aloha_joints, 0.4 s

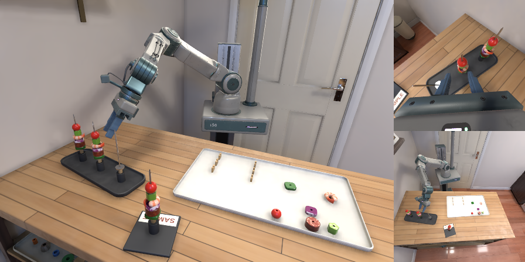R joints 70 57 69 85 -89 62 -104, 618 -412 153, 30 -49 -82, -86 -51 0, 40. Torso joints 546. Camera 1259 -87 471, -90 -5 -42, -7 100 3
[1.218, 0.992, 1.198, 1.479, -1.551, 1.089, -1.816, 0.37, 0.546]

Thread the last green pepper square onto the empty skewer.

[1.193, 0.921, 1.243, 1.721, -1.589, 1.094, -1.638, 0.37, 0.545]
